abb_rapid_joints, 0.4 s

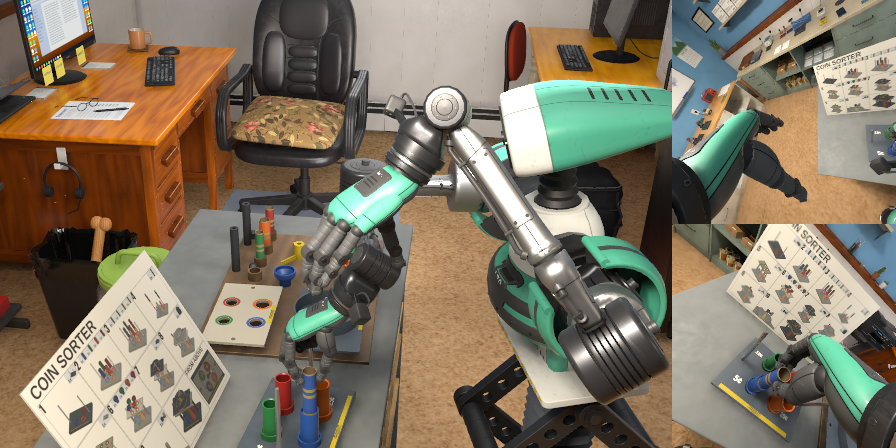R joints 98 5 -88 95 57 -97 98, 465 114 159, -1 4 -100, 98 -18 -2, 16, tips 15 30 125, 24 61 126, 6 61 125, -11 43 56, -22 42 51. L joints 140 64 -81 96 -92 110 -136, 425 331 480, 0 -1 -100, -96 -26 0, 96, tips 15 12 123, 21 -106 124, 4 -106 125, -13 -107 122, -28 -104 102. Torso joints 267. Base. Camera 548 1185 977, -10 -89 -45, -99 11 1
T_ROB_R: MoveAbsJ [98.2,4.7,-87.6,94.6,56.7,-96.6,98.2], vmax, fine, tool0;
T_ROB_R: g_MoveTo 16.0;
T_ROB_R: Set_thumb [14.6,30.1,124.8];
T_ROB_R: Set_index [24.0,60.9,126.2];
T_ROB_R: Set_middle [6.2,61.3,124.9];
T_ROB_R: Set_ring [-10.5,43.2,55.6];
T_ROB_R: Set_little [-22.0,42.1,51.0];
T_ROB_L: MoveAbsJ [139.6,63.6,-80.8,96.3,-92.4,110.3,-136.2], vmax, fine, tool0;
T_ROB_L: g_MoveTo 96.0;
T_ROB_L: Set_thumb [15.1,12.0,123.1];
T_ROB_L: Set_index [21.1,-105.7,124.2];
T_ROB_L: Set_middle [4.0,-106.2,125.3];
T_ROB_L: Set_ring [-12.5,-106.9,121.5];
T_ROB_L: Set_little [-28.1,-104.4,102.2];
Set_torso [266.9];
Set_base [0.0,0.0,0.0];

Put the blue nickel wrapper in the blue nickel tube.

T_ROB_R: MoveAbsJ [95.9,4.9,-89.5,94.9,54.2,-95.0,99.5], vmax, fine, tool0;
T_ROB_R: g_MoveTo 1.3;
T_ROB_R: Set_thumb [16.8,43.5,120.7];
T_ROB_R: Set_index [22.5,52.8,124.0];
T_ROB_R: Set_middle [6.0,56.6,123.0];
T_ROB_R: Set_ring [-10.7,43.5,55.3];
T_ROB_R: Set_little [-21.4,41.3,51.3];
Set_base [0.0,-0.1,0.0];
